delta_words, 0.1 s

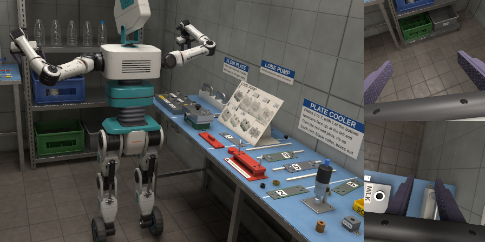R 75 517 2706, 10 91 41, 84 -30 45, 41. L -823 499 2069, -5 66 75, 98 -10 16, 128. Base. Camera 833, 3 36 93, 100 -9 0

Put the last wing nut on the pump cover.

R right 0 L right 0
